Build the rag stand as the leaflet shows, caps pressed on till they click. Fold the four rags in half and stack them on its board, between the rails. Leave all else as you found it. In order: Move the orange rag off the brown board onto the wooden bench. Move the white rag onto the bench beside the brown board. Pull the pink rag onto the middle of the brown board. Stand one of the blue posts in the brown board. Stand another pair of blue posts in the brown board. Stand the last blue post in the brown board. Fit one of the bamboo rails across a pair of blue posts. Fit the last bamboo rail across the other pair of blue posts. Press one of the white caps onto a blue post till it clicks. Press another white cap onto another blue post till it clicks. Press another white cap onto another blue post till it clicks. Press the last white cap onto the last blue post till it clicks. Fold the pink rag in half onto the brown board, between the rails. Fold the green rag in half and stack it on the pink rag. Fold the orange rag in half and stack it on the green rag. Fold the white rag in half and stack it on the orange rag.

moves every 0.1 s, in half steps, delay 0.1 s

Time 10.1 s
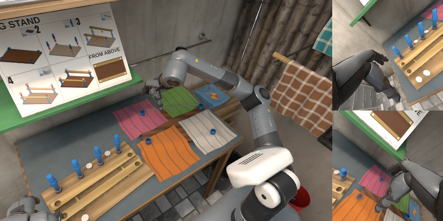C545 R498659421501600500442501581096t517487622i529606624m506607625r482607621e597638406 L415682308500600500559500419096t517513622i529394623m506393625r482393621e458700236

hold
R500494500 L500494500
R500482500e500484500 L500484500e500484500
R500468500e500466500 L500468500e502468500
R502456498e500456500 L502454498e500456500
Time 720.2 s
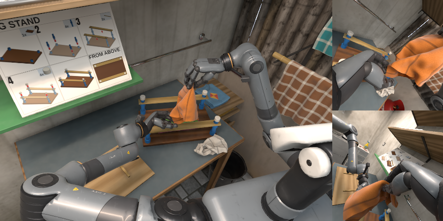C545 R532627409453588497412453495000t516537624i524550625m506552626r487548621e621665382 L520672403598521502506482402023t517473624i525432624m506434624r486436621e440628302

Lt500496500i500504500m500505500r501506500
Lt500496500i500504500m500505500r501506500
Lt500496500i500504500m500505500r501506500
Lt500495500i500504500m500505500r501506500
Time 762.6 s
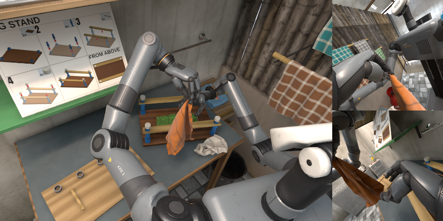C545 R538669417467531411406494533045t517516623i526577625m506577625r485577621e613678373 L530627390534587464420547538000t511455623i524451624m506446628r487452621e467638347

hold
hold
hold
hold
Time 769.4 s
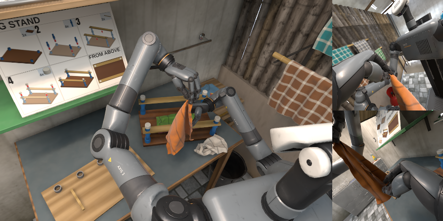C545 R534673399467531411406494533003t517534624i524555625m506553625r486558621e618688363 L530627390534587464420547538000t511455623i524451624m506446628r487452621e467638347

Rt500506499i499494499r500495500
R500502498t500506499m500497499r500495500
Rt500508499i500496499r500495500
R500500496t501509497i500495498m500496498r500495500
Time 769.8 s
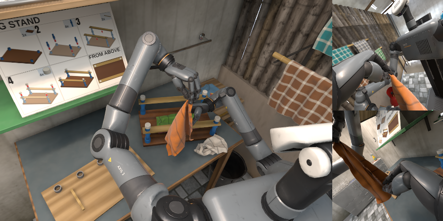C545 R534673399467531411406494533000t517537624i524551625m506549625r487552621e618688363 L530627390534587464420547538000t511455623i524451624m506446628r487452621e467638347

Rt502520492i499487495m500493496
R500500498t504530486i498481492m500490495
Rt504533485i498481491m500491495
hold
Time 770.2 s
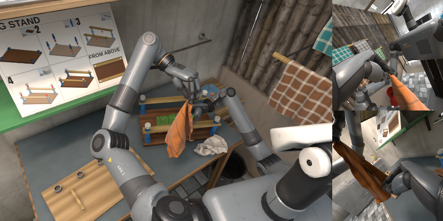C545 R534673399467531411406494533000t516540624i524548624m506547625r487548621e618689363 L530627390534587464420547538000t511455623i524451624m506446628r487452621e467638347

hold
L500498498
hold
hold
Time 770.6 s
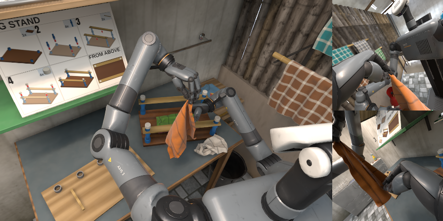C545 R534673399467531411406494533000t515541624i524549624m506548625r487548621e618689363 L530627389534587464420547538000t511455623i524451624m506446628r487452621e467638347

hold
hold
hold
hold
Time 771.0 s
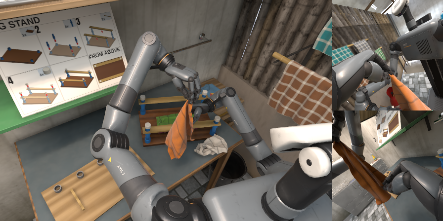C545 R534673399467531411406494533000t516541624i524549624m506548625r487548621e618689363 L530627390534587464420547538000t511455623i524451624m506446628r487452621e467638347

hold
hold
hold
hold
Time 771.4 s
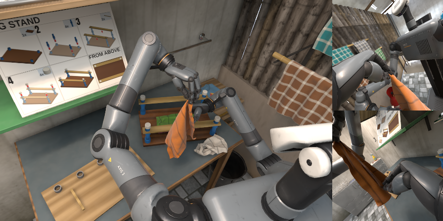C545 R534673399467531411406494533000t516541624i524549624m506548625r487548621e618689363 L530627390534587464420547538000t511455623i524451624m506446628r487452621e467638347

hold
hold
hold
hold
hold
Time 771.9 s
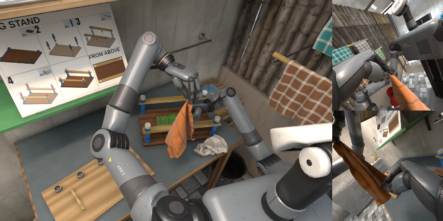C545 R534673399467531411406494533000t516541624i524549624m506548625r487548621e618689363 L530627390534587464420547538000t511455623i524451624m506446628r487452621e467638347

hold
hold
hold
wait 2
R502498502
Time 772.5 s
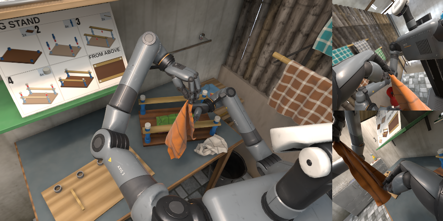C545 R534673399467531411406494533000t516541624i524549624m506548625r487548621e618689363 L530627390534587464420547538000t511455623i524451624m506446628r487452621e467638347

R502494506
R503490510
R505490514
R507488514
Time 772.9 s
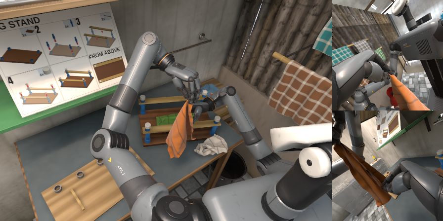C545 R534672400467531411406494533000t516541624i524549624m506548625r487548621e618688364 L530627390534587464420547538000t511455623i524451624m506446628r487452621e467638347

R507488514
R505488512
R505490510
R503492508
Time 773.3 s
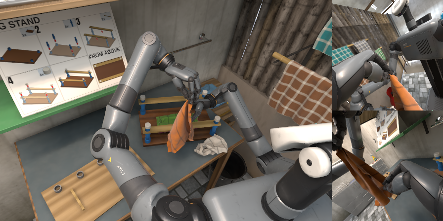C545 R535669404467531411406494533000t515541624i524549624m506548625r487548621e618685366 L530627390534587464420547538000t511455623i524451624m506446628r487452621e467638347

R502496506
R502498502
hold
hold
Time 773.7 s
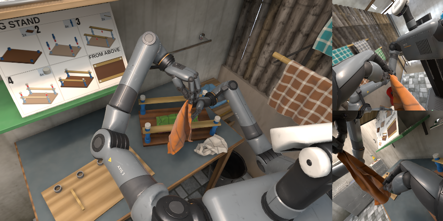C545 R536668405467531411406494533000t515541624i524549624m506548625r487548621e618685367 L530627390534587464420547538000t511455623i524451624m506446628r487452621e467638347

R500500500
hold
hold
hold
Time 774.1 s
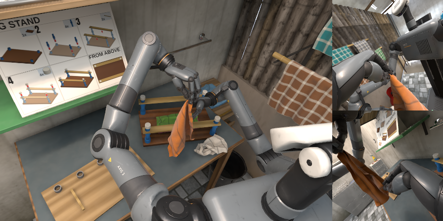C545 R536668405467531411406494533000t515541624i524549624m506548625r487548621e618685367 L530627390534587464420547538000t511455623i524451624m506446628r487452621e467638347

hold
hold
hold
hold
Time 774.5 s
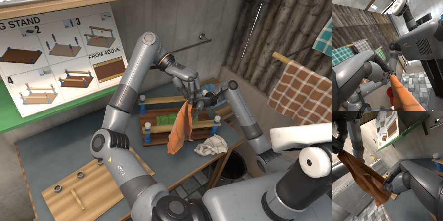C545 R536668405467531411406494533000t515541624i524549624m506548625r487548621e618685367 L530627390534587464420547538000t511455623i524451624m506446628r487452621e467638347

hold
hold
hold
hold
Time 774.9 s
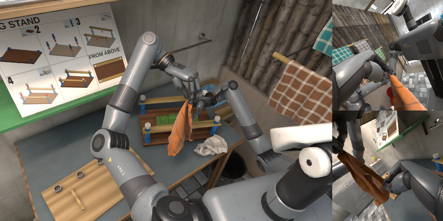C545 R536668405467531411406494533000t515541624i524549624m506548625r487548621e618685367 L530627390534587464420547538000t511455623i524451624m506446628r487452621e467638347

hold
hold
hold
hold
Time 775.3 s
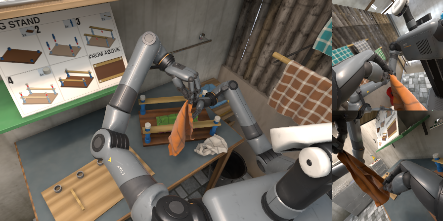C545 R536668405467531411406494533000t515541624i524549624m506548625r487548621e618685367 L530627390534587464420547538000t511455623i524451624m506446628r487452621e467638347

hold
hold
hold
hold
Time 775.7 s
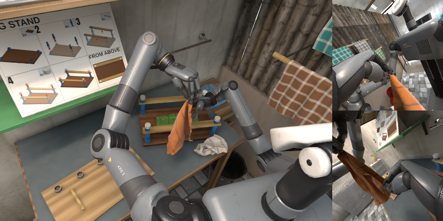C545 R536668405467531411406494533000t515541624i524549624m506548625r487548621e618685367 L530627390534587464420547538000t511455623i524451624m506446628r487452621e467638347

R506494504504506498500 L496500502500492500500
R511490509506510496500 L494500504500484500500
R517484513508516497500 L490500503500476500500e471498478
R523478517510520495500 L488498505502472500500
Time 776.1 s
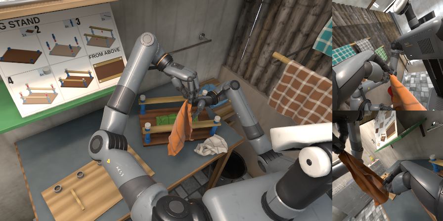C545 R537667406464533413407495536000t515541624i524549624m506548625r487548621e619685367 L529627390536587466418547533000t511455623i524451624m506446628r487452621e466639346

R525476518512522495500 L486500507502468500500
R525478518512522495500 L488500507500466500500
R525478520512524495500 L488500507500466500500
R523476519512524495500 L485500509502468502500
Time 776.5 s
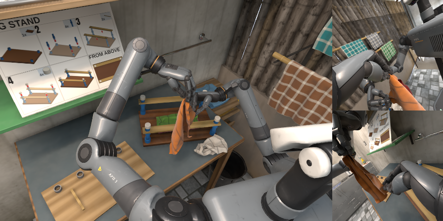C545 R542663410453542423414494550000t516541624i524549624m506548625r487548621e625686366 L526627392543587476412546513000t511455623i524451624m506446628r487452621e458640338

R521476519512522493500 L487500509502468502500
R519478517513520491500 L487500509500466500500
R519478517513522491500 L487500509500466500500
R517478517513522491500 L487502511502468502500
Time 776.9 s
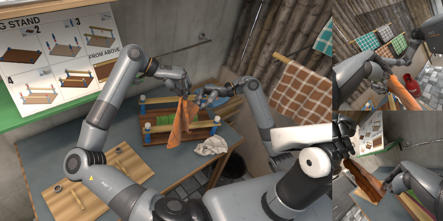C545 R546658415443552436423493563000t515541624i524549624m506549625r487548621e631685365 L524627395546588488411545491000t511455623i524451624m506446628r487452621e452640330

R515478517513520491500 L489502511502468502500e476490462
R515478515511520491500 L489502513500468502500e476486460
R515478515511522491500 L489502515500466502500
R511478515513520489500 L489502515500466500500
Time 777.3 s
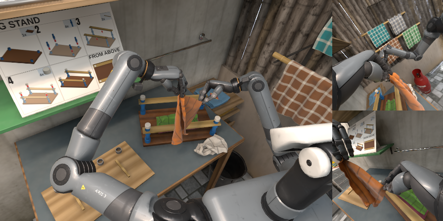C545 R549654419438561451433492574000t515541624i524549624m506548625r487548621e635683366 L521627398546589500415544470000t511454622i524451624m506446628r487452621e447638322

R511480515513520487500 L489502515500468502500
R509480517511520487500 L489504517500468502500
R509480517511518487500 L491504519500468502500
R509480517513518487500 L491504519500468502500
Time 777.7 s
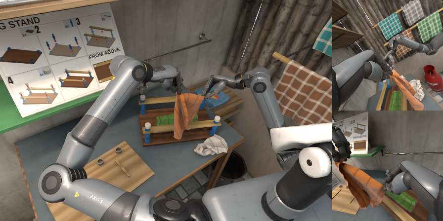C545 R552650423438571467445490583000t515541624i524549624m506548625r487548621e638680368 L519628402544589510425543450000t511453622i524450624m506446628r487452621e443636315

R509480515513518485500 L491504521500466504500
R509482515513518483500 L493506524498466504500
R509484517511516483500 L493506524498468504500
R507484516511514483500 L492506526498468506500
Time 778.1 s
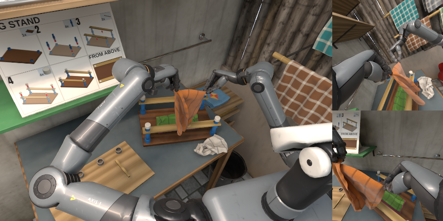C545 R554646427443580482455488589000t515541624i524549624m506548625r487548621e640676371 L516629407538590520439541432000t511453622i524450624m506446628r487452621e442631311

R507486516511514481500 L494508526498468506500
R507486516511514481500 L494508528498468506500
R507486516511512481500 L496508530496468508500e505486516
R505488516511512479500 L498510530494468508500e508488525
